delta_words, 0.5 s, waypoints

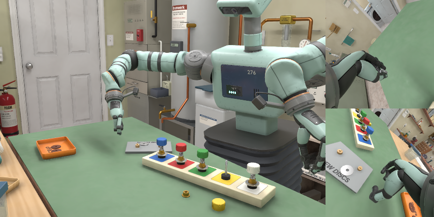R -145 349 1079, 11 99 0, 3 0 -100, 27, tips 13 12 90, 13 66 91, 6 36 62. L 308 271 621, 0 100 0, -56 0 83, 5, tips 13 -29 104, 20 -47 106, 5 -47 105. Base. Camera 1263, 0 23 97, 100 0 0

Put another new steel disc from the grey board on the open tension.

R right 75 down 10 away 16 ccw 7 open 1t500500500i500500500m500500500 L right 0 tipaway 0 close 5t501493498i499506498m500503499 B500499500
